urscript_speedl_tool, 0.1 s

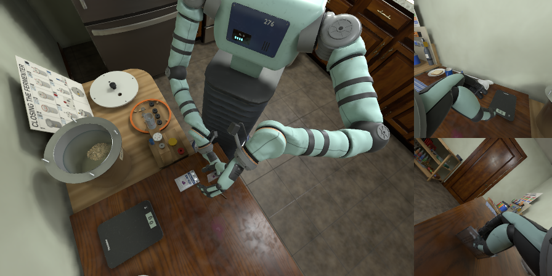R 104 812 230, 17 93 -33, 48 -37 -79, 4, tips 13 29 104, 18 45 106, 3 45 105. L 28 506 125, -70 70 14, 20 0 98, 32, tips 13 -17 105, 18 -61 105, 3 -62 105. Base. Camera 868, 7 90 44, 100 -7 0

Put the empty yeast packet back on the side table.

speedl(in_tool([0.000, 0.000, 0.000, 0.00, 0.00, 0.00]), a=5) # right
rq_move(255) # right
set_thumb([0.000, 0.000, 0.000]) # right
set_index([0.000, 0.000, 0.000]) # right
set_middle([0.000, 0.000, 0.000]) # right
speedl(in_tool([0.000, 0.000, 0.000, 0.00, 0.00, 0.00]), a=5) # left
rq_move(155) # left
set_thumb([0.000, 0.000, 0.000]) # left
set_index([0.000, 0.000, 0.000]) # left
set_middle([0.000, 0.000, 0.000]) # left
set_base([0.000, 0.000, 0.00])
